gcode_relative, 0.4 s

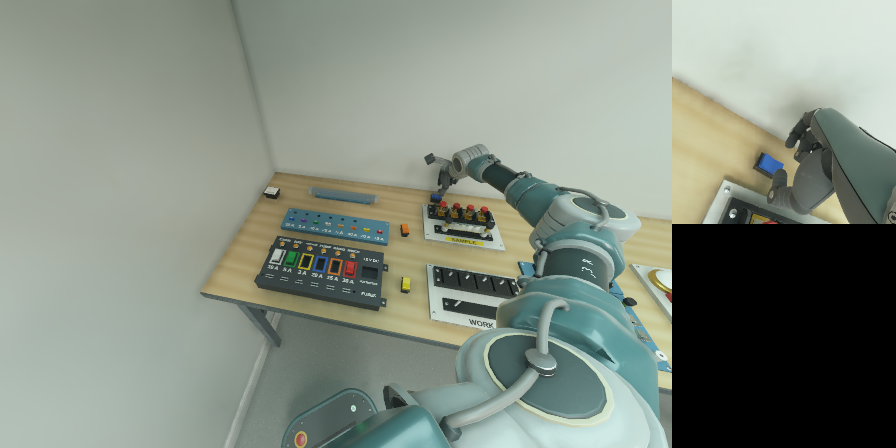R 554 -653 60, 0 1 -100, 77 -64 0, 17, tips 17 25 107, 17 69 108, 7 43 75, -10 40 66, -21 39 60. Base. Camera 124 -39 608, 60 -27 -75, -41 -91 0

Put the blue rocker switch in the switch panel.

G91 G1 X0.5 Y-5.0 Z-14.2 A0.0 B0.0 C0.0 S16.7
